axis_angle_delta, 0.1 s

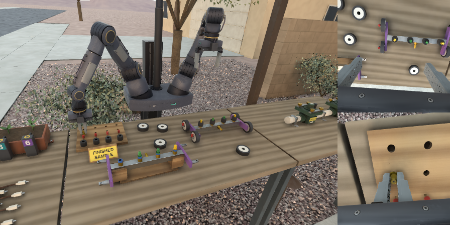R 302 -514 35, 0 0 -100, -1 100 0, 11. L 430 112 408, 0 0 -100, 0 100 0, 110. Base. Camera 1260 -419 641, -82 34 -47, 35 93 6

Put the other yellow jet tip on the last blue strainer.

right position: 0.0 0.0 0.0; rotation: -0.73 -0.62 0.28 0.1; gripper: 0.7
left position: 0.0 0.0 0.0; rotation: -0.57 -0.82 -0.01 0.1
base: 0.0 0.0 0.0
